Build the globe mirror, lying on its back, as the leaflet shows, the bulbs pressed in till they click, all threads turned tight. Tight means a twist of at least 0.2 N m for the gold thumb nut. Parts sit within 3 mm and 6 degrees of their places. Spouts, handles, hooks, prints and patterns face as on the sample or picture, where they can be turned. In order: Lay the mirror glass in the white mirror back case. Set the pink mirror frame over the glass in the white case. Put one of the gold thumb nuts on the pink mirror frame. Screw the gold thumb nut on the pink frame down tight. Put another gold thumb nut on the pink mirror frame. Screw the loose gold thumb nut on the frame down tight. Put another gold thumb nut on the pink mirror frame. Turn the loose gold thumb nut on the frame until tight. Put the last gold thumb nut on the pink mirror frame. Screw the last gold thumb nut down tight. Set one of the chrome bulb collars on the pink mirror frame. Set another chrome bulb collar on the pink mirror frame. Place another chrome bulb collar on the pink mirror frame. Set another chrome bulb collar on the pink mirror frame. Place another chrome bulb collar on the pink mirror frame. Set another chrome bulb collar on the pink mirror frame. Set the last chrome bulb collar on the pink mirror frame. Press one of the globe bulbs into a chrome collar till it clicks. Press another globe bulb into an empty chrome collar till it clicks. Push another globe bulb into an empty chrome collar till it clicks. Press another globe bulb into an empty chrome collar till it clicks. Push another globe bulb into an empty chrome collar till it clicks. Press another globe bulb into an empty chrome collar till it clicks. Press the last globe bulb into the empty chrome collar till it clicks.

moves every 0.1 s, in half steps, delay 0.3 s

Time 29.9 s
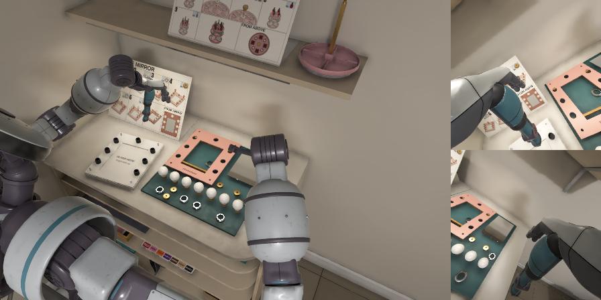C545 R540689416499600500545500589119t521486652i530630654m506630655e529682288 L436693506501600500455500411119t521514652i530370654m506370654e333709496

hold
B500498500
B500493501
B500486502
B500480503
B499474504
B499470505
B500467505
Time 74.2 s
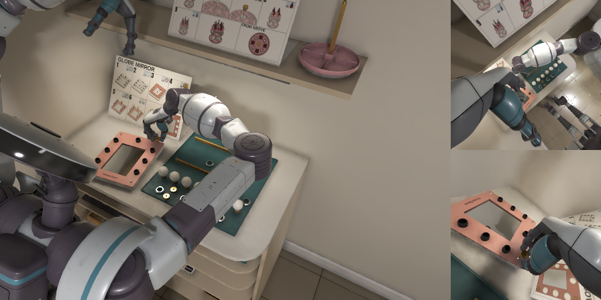C545 R432736509501600500405501532016t522540653i534578654m509575654e525668416 L419605470472574439445435447119t521514652i530370654m506370654e324605463

R501512498
R500512500
R500512500
R500510500
R500506500500504500500
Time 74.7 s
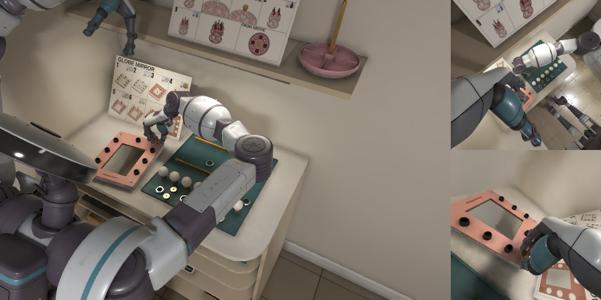C545 R432739508500600500405500532016t522540653i534578654m509575654e526670416 L419605470472574439445435447119t521514652i530370654m506370654e324605463

R500502498500522500500
R500500498500542500500e517454485
R500500498500552500500
R498500499500554500500e507426488
R498500499500554502500
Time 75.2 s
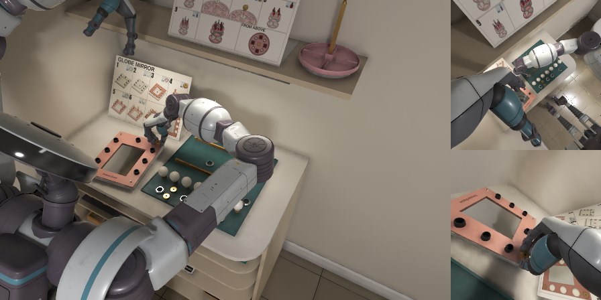C545 R432741508500600500409500542016t521539653i534577654m509575654e527670415 L419605470472574439445435447119t521514652i530370654m506370654e324605463

R497500497502552500500e493444498
R497500497502552500500e498484499
R497502497500554500500e502522501
R496500499500558500500e507558502
R496500499502572500500e497586511
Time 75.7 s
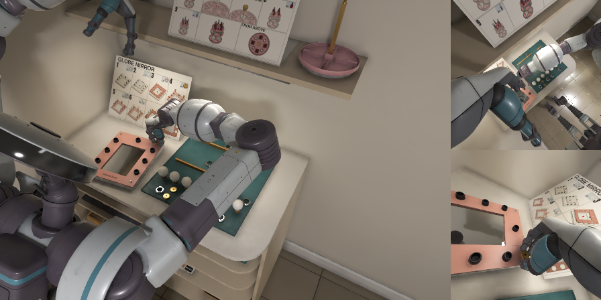C545 R432740508500600500436500577016t521539653i534577654m509575654e528653413 L419605470472574439445435447119t521514652i530370654m506370654e324605463

R496500501502586500500t504510497
R496500501501590498500
R494498501501586498500
R494498501501572498500e443506542
R496498501500554498500
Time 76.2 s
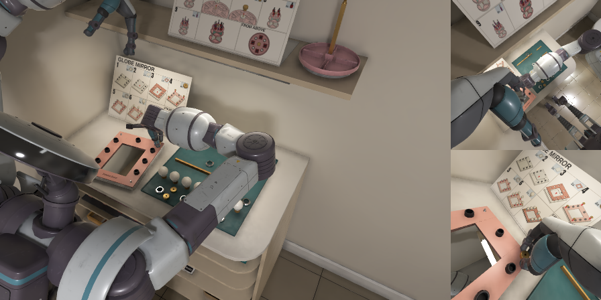C545 R431741508499600500501500600016t521539653i534577654m509575654e527666415 L420605470472574439445435447119t521514652i530370654m506370654e324605463

R496498501500528498500
hold
R496498501500502498500
hold
hold
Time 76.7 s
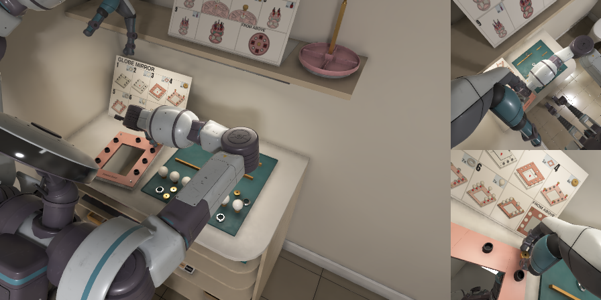C545 R431741507499600500547500588016t521539653i534577654m509575654e516669423 L419605470472574439445435447119t521514652i530370654m506370654e324605463

R500500500
hold
R498500500
hold
R500500500
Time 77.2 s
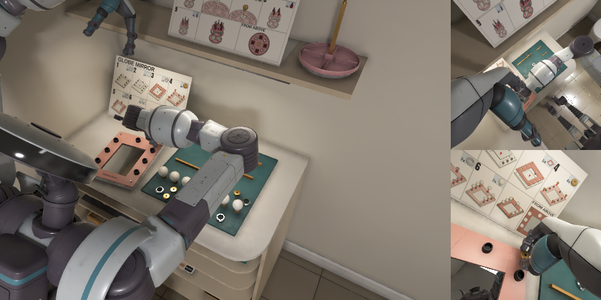C545 R431741507500600500548500588016t521539653i534577654m509575654e516669423 L419605470472574439445435447119t521514652i530370654m506370654e324605463

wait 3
R498500500t502509498m500498499
R497498503500494500500t501504499i500498499m500499499
R497498503500474500500t500499500i500501500m500501500
R499498504500452500500e535494476
R501498504500428500500i500502500
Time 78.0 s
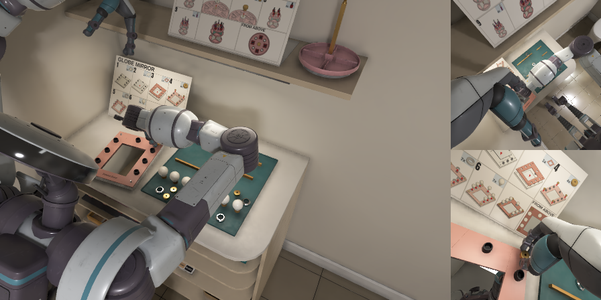C545 R431741507500600500548500588016t521539653i534577654m509575654e516669423 L419605470472574439445435447119t521514652i530370654m506370654e324605463

R502498501500412500500t501500500m500501500e557494456
R504498499500412502500t500499500i500503500m500502500
R504498501501424504500t499495499i500506500m500508500
R502502501499454504500t498493499i500507500m500508500e522500482
R501500504499484502500t499494500
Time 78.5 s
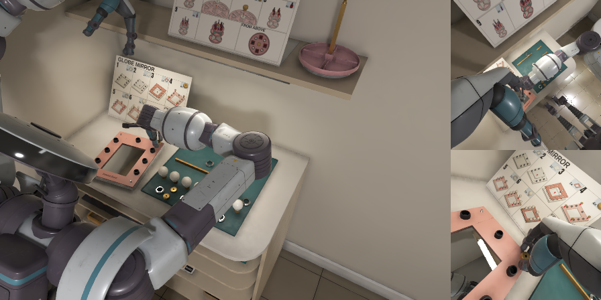C545 R431740508502600500491500600022t523536653i534579654m509577654e525667417 L419605470472574439445435447119t521514652i530370654m506370654e324605463

Rt500497501m500503501
R500500500t500500501
hold
hold
R502502500
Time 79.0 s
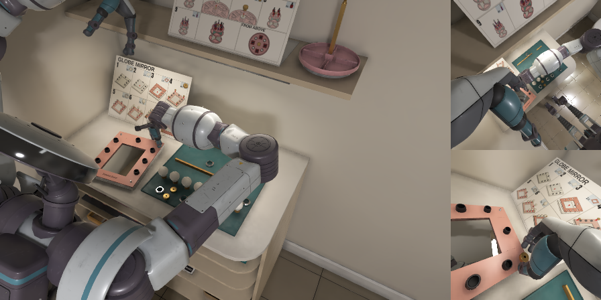C545 R431740509500600500463500593037t521529653i534586654m509586654e530666413 L419605470472574439445435447119t521514652i530370654m506370654e324606463

hold
hold
R500500498
hold
hold
R486502510
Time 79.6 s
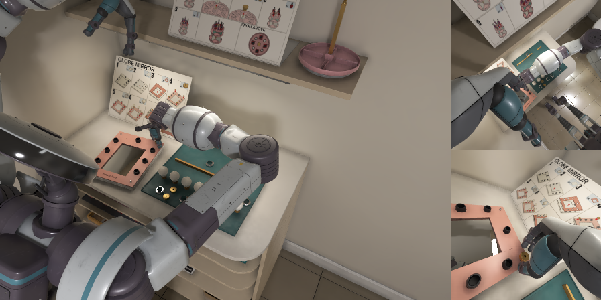C545 R431740508500600500464500593036t521530653i534586654m509586655e530667413 L419605470472574439445435447119t521514652i530370654m506370654e324606463

R472502518
R470500518
R475500517
R483500521t500505499
R488500526t500507499
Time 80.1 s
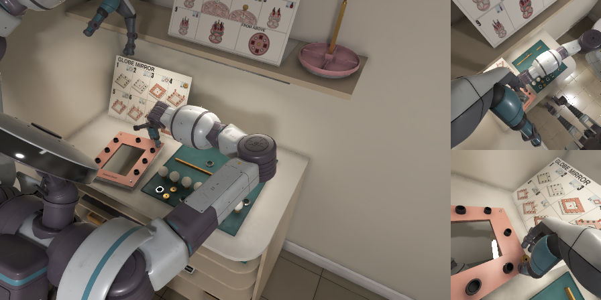C545 R428740510500600500464500593039t521527654i534586654m509586655e527667415 L419605470472574439445435447119t521514652i530370654m506370654e324606463

R497500528t498507499e483496513
R507500529t497507499
R517498525
R523500519t495502499
R526500512
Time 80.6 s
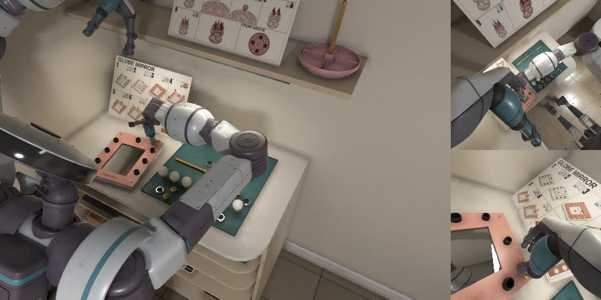C545 R424741515500600500464500593037t524529654i534586654m509586655e522668419 L419605470472574439445435447119t521514652i530370654m506370654e324605463

R528502503t496497500
R526500495t498496501
R522500488t498494501
R518500481t500495501e519492485
R510500477t501494501
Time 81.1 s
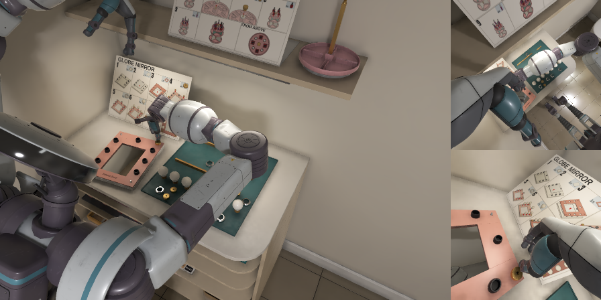C545 R429740519500600500464500593030t520536652i534586654m509586655e523668418 L419605470472574439445435447119t521514652i530370654m506370654e324605463

R504498474t502495501
R495500474t503497500
R486502477t504498500
R481502482
R477500490t503501500
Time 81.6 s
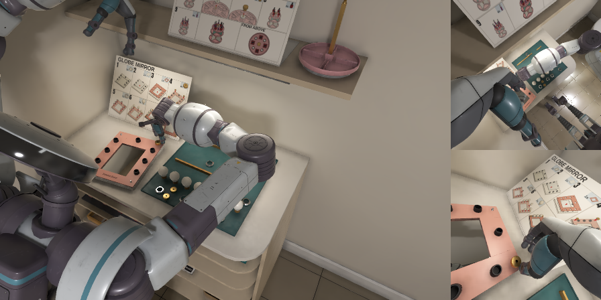C545 R433740514500600500464500593037t518529653i534586654m509586655e528667414 L419605470472574439445435447119t521514652i530370654m506370654e324605463

R475498498t503503500
R474500505t502504500
R476500512t502505500e478496518
R483500521t500506500e481494515
R490500525t499505499
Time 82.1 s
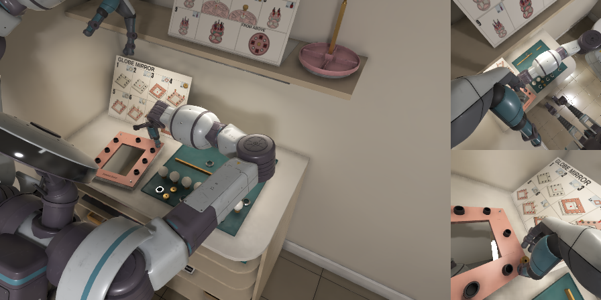C545 R428740510500600500464500593041t521525654i534586654m509586655e527668415 L419605470472574439445435447119t521514652i530370654m506370654e324605463

R499502527t498506499
R507500527t497505499
R514500523
R521502519t495502499
R528502511t494500500
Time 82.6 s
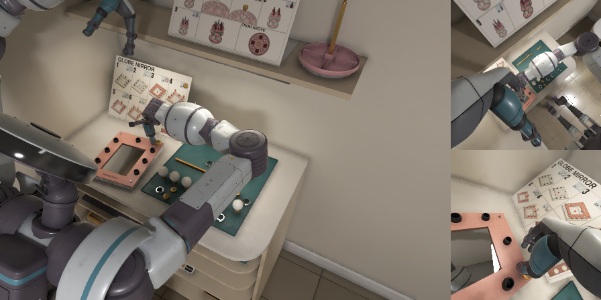C545 R424740515500600500464500593036t525530653i534586654m509586655e522668419 L419605470472574439445435447119t521514652i530370654m506370654e324605463

R530502505t495498500
R528500495t496495501
R524500488e519494485
R518500481t499493501e522492482
R510500477t501494501e519496485
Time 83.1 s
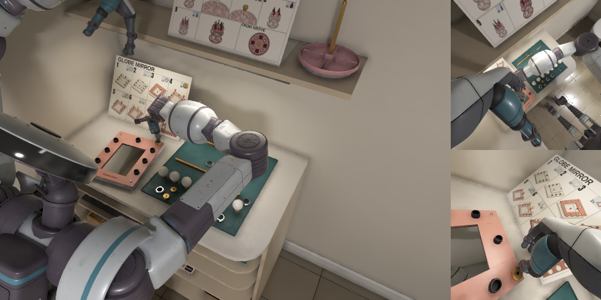C545 R429741519500600500464500593031t520535652i534586654m509586655e523669418 L419605470472574439445435447119t521514652i530370654m506370654e324605463

R504502474t503497500e515498488
R495500474
R488500476t504500500
R482500480t505500500
R489500482
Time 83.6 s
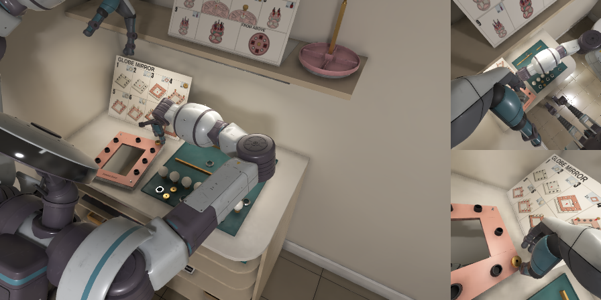C545 R433741514500600500464500593037t518529653i534586654m509586655e528668414 L419605470472574439445435447119t521514652i530370654m506370654e324605463

R501500481t503502500
R505502486t501502500
Rt499502500
hold
hold
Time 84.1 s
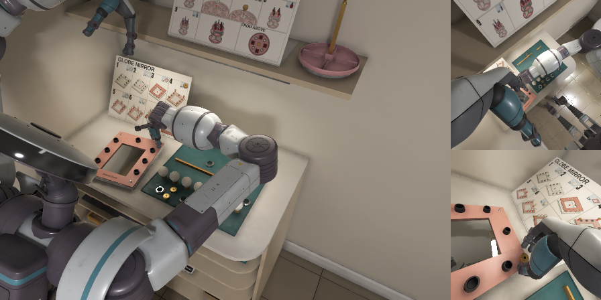C545 R431740509500600500464500593038t523528653i534586654m509586655e530668413 L419605470472574439445435447119t521514652i530370654m506370654e324606463

Rt499500500
hold
R500498500
R500498502
hold
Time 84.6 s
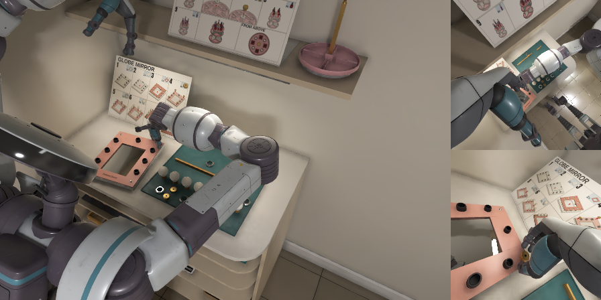C545 R431741508500600500464500593036t522530653i534586654m509586655e530668412 L419605470472574439445435447119t521514652i530370654m506370654e324606463

hold
hold
R486500510
R472500518e474496521
R468500519
R473498517
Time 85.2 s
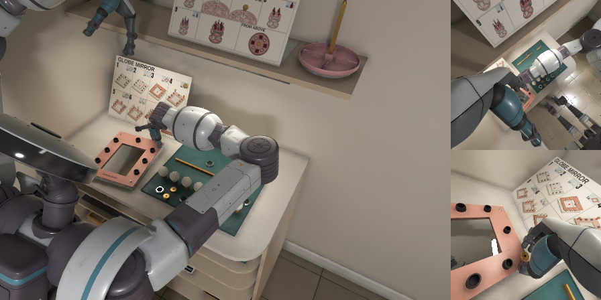C545 R431740508500600500464500593036t522530653i534586654m509586655e530668412 L419605470472574439445435447119t521514652i530370654m506370654e324606463

R483500521t500506500
R490500525t499507499
R499500527t498508499
R507500527t498507499
R517500525t496506499
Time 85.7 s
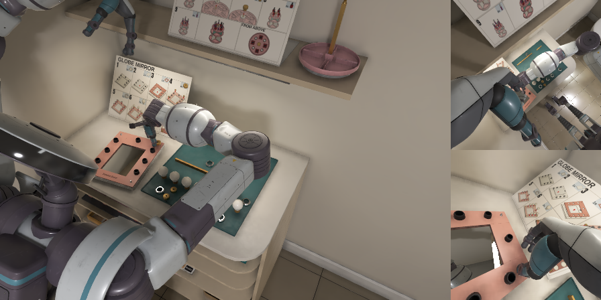C545 R424740513500600500464500593041t523525654i534586654m509586655e524668418 L419605470472574439445435447119t521514652i530370654m506370654e324605463

R521500519t495503499
R526498512t495500500e509494494
R526498504t498497500
R524500496t499495501
R521502486t501496501
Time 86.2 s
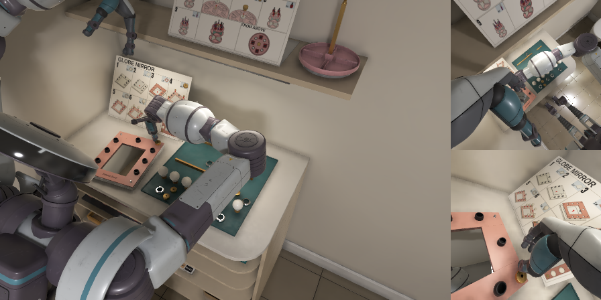C545 R425741518500600500464500593031t523534653i534586654m509586655e522669419 L419605470472574439445435447119t521514652i530370654m506370654e324605463

R518500481t501495501
R510500477t502493501
R501500473t502493501
R495502474t503493501
R486502477t504494501e503494497
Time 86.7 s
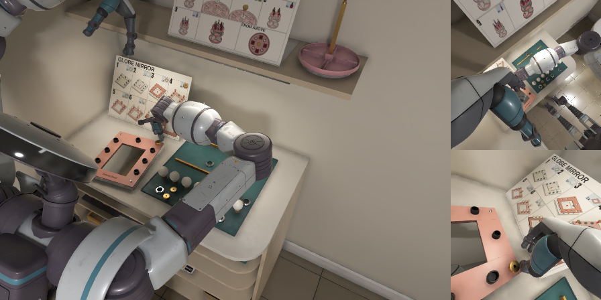C545 R432740518500600500464500593031t520535653i534586654m509586655e526668416 L419605470472574439445435447119t521514652i530370654m506370654e324605463

R479500481t505497501
R472498489t505500500
R472500497t503503500
R474502505t503505499
R478502512t501506499
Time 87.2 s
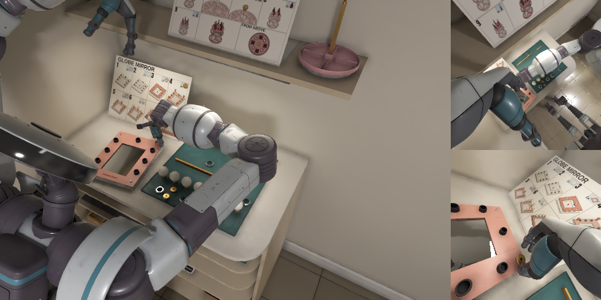C545 R431740511500600500464500593041t521525654i534586654m509586655e528667414 L419605470472574439445435447119t521514652i530370654m506370654e324605463

R484500519t500506499
R490498523t498506499
R498500525t497505499
R506500525t496504499e488496509
R514500523
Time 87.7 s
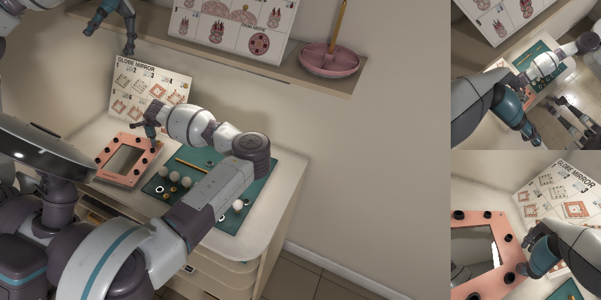C545 R425741513500600500464500593039t525527653i534586654m509586655e524668417 L419605470472574439445435447119t521514652i530370654m506370654e324605463

R520500520t494502500
R526502512t494500500
R528500503t495498501
R523500494t497497501
R521500486t498495501
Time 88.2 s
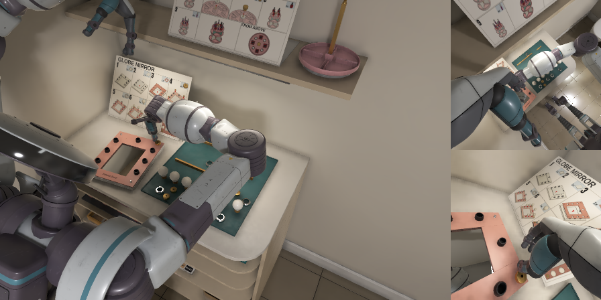C545 R426740519500600500464500593032t524534652i534586654m509586655e522668419 L419605470472574439445435447119t521514652i530370654m506370654e324605463

R518500481
R511500479t501495501
R502500477t502495501e512492491
R496500476t504496500e507490494
R486500477
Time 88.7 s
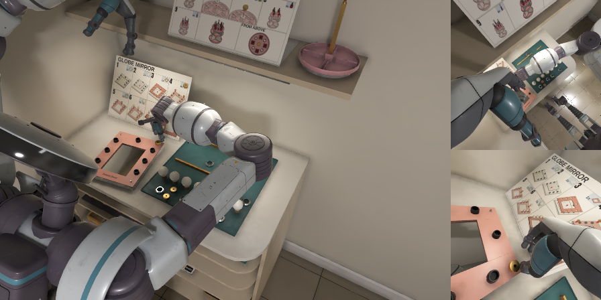C545 R432740517500600500464500593033t518532653i534586654m509586655e526669416 L419605470472574439445435447119t521514652i530370654m506370654e324605463

R482500480t505499500
R489502480t504502500
R501500481t504503500
R505502486t502503500
Rt500502500
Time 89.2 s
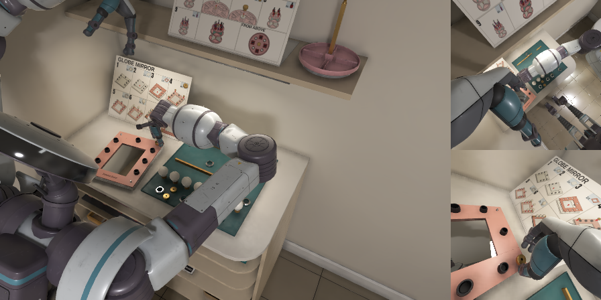C545 R431740512500600500464500593040t519526653i534586654m509586655e528667414 L419605470472574439445435447119t521514652i530370654m506370654e324605463

R502500500t499502500
hold
R499500502
R486500510t499500500
R474500519
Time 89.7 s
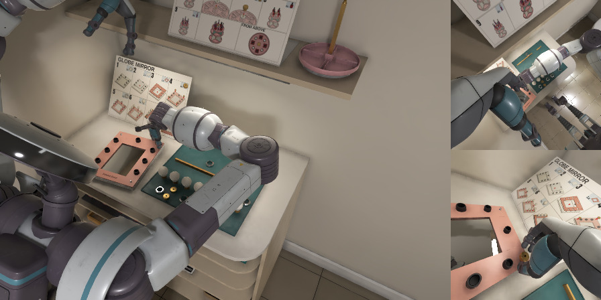C545 R431741508500600500464500593036t522530653i534586654m509586655e530668412 L419605470472574439445435447119t521514652i530370654m506370654e324605463

R470500520
R473500517e478496518
R483500521t501507499e481494515
R490500523t500509499
R499500527t498510499
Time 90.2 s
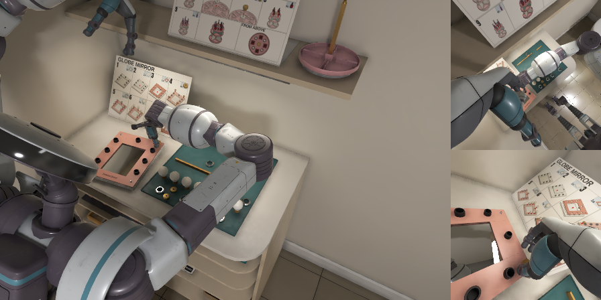C545 R426741511500600500464500593042t521523654i534586654m509586655e526668416 L419605470472574439445435447119t521514652i530370654m506370654e324605463

R507500527t497508499
R514500523t495506499
R521500517t494502499
R525500510t496499499
R524500504t498497500
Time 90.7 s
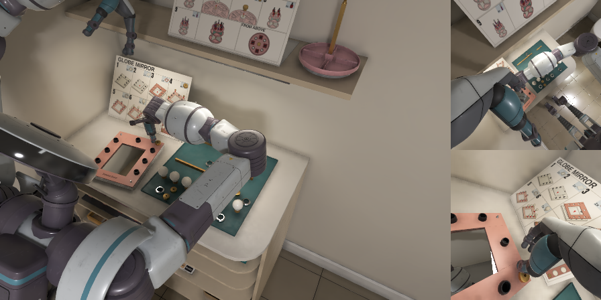C545 R424741517500600500464500593033t525533653i534586654m509586655e522668419 L419605470472574439445435447119t521514652i530370654m506370654e324605463

R522500496t499495500
R520500489t499495501e519494485
R516500481t500495501
R510500477t501493501
R504502474t502493501
